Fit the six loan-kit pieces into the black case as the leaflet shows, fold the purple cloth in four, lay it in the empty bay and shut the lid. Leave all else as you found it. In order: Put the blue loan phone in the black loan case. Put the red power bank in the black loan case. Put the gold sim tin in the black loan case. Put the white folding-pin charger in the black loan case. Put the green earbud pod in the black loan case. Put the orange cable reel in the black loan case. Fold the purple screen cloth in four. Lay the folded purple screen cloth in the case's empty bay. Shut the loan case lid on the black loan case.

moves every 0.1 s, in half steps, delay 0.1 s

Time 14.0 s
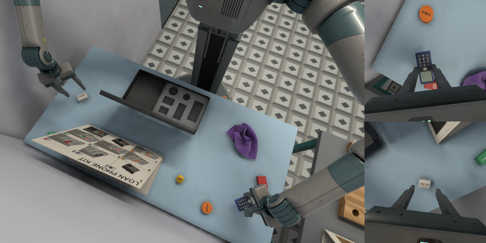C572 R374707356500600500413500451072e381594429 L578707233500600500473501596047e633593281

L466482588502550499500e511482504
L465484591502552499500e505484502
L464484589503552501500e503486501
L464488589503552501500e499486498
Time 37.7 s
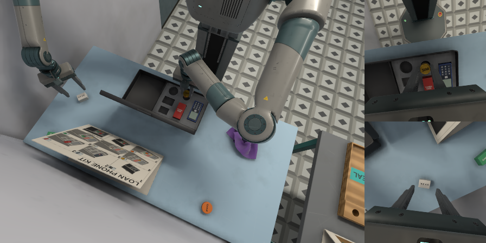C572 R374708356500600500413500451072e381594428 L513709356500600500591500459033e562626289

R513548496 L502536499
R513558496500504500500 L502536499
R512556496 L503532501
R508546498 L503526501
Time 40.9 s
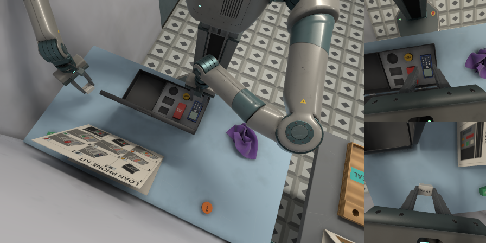C572 R395700359500600500442500418045e381591433 L529697337500600500591500459046e590610278

R598478509500448500500 L547522450
R599480507500448500500e499494471 L525522474
R600482504499448498500e500490460
R599484502499450498500e502492450
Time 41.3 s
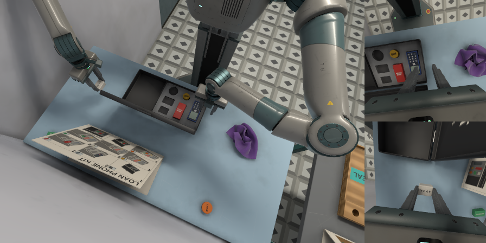C572 R410697361500600500468500405045e381590430 L537700329500600500591500459046e600609277

R602488499502450499500
R603490496500450500500
R603490491500448500500
R602492490500448500500
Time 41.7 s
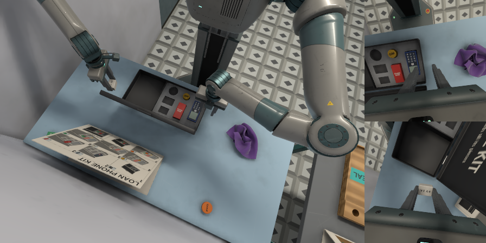C572 R426695360500600500496500400045e381590420 L537700328500600500591500459046e600610277

R600494486502448499500
R601498483502450499500
R601498479499450498500e526502391 L503500501
R601500474499450498500
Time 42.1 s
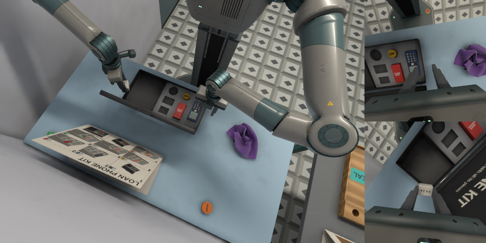C572 R442695357500600500525500403045e384591404 L537700328500600500591500459046e600610277

R600502473499448498500
R598506467500448500500
R597508466500448500500
R594512460500450500500e561512380
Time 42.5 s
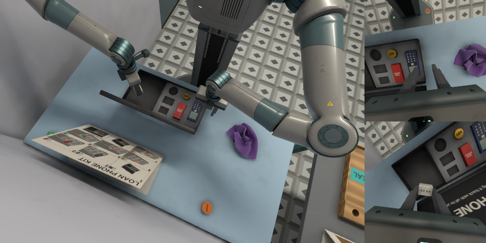C572 R457696352500600500551500414045e391592385 L537701328500600500591500459046e600610277

R592514457499450498500e565510388
R591520453499450498500e568512393
R587526450499448498500e571518400
R580534449499448498500e573522408
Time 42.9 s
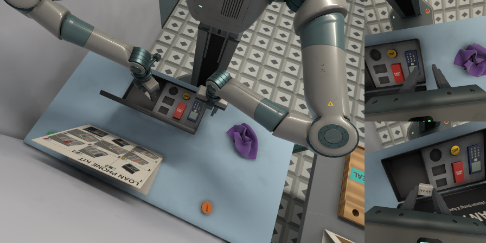C572 R472698345500600500573500432045e401594367 L537701328500600500591500459046e600610277

R569542450500450500500e571526418
R550546462500458500500e555524439
R532544475498468501500
R514528488497480499500
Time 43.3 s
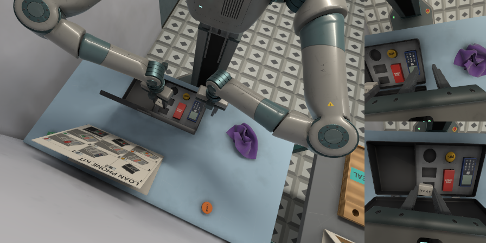C572 R482705337500600501589501454045e411598356 L537701328500600500591500459046e600610277

R507514496
hold
hold
hold
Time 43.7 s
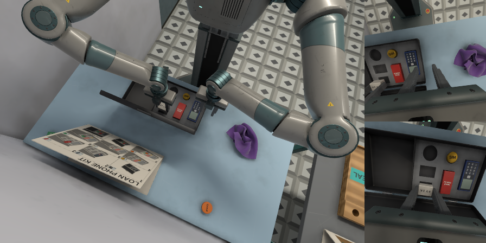C572 R484708336500600500591500459045e412599355 L537701328500600500591500459046e600610277

hold
hold
R499498503
hold
R500498504
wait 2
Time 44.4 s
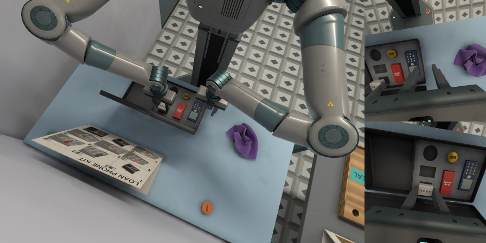C572 R484708336500600500591500459045e412599355 L537701328500600500591500459046e600610277

hold
R500514500
R500528500
R500538500
R500536500
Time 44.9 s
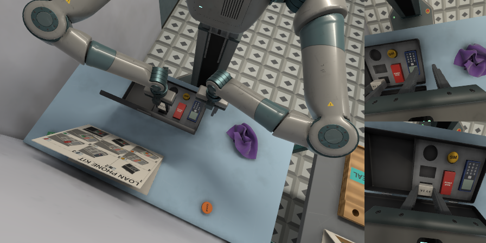C572 R483711336500600500591500459045e412602355 L537701328500600500591500459046e600610277

R500530500
R501526502
hold
hold
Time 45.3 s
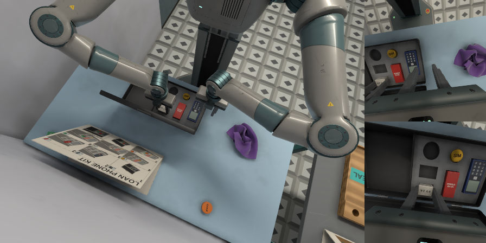C572 R483716336500600500591500459045e413605355 L537701328500600500591500459046e600610277

hold
R501504502500498500511 L498500501
hold
hold
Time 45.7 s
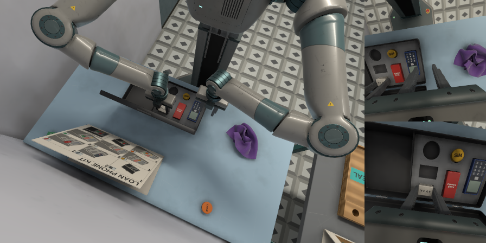C572 R483717336500600500592500460056e413606355 L537701328500600500591500459046e600610277

L501498502
R504494503
R501476502
R503452505
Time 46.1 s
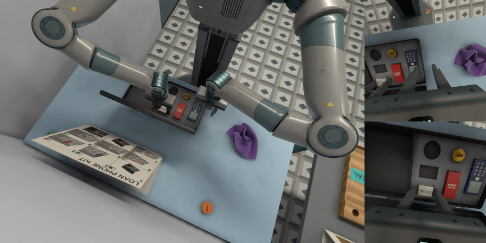C572 R483717336500600500592500460056e413606355 L537701328500600500591500459046e600610277

R508430521e489450501
R518422540
R522440554
R524464553
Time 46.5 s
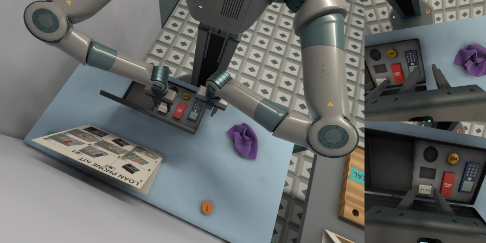C572 R485706339500600500592500460056e412599355 L537701328500600500591500459046e600610277

R517486539
hold
hold
hold
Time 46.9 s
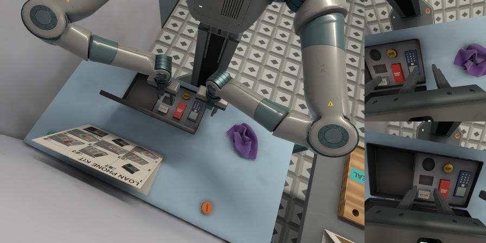C572 R487704345500600500592500460056e412599355 L537701328500600500591500459046e600610277

hold
B501496500
B504485500
B508469499
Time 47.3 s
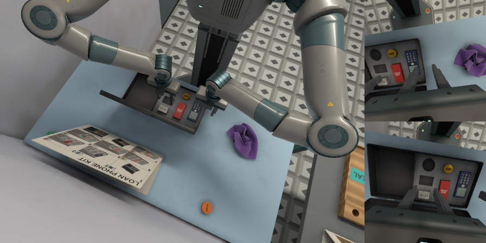C572 R486703345499600500592501460056e410599355 L536701328500600500591500459046e598610278

B511455499
B513447498
B513447498
B512453498
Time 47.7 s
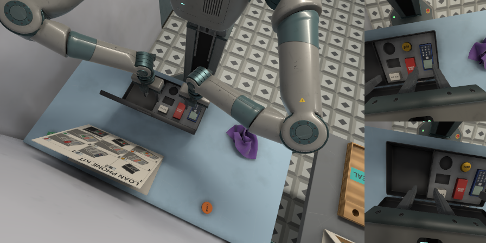C572 R464704349500600500591500460056e389599360 L513701332500600500591500459046e576610281

R509496500500500500500 B508466499
B504483500
hold
hold
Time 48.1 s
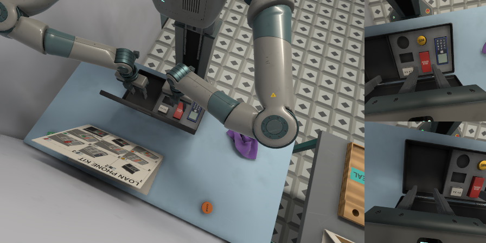C572 R455704351501600500591499459056e380599361 L504701334501600500591499459046e568610282

hold
hold
hold
hold
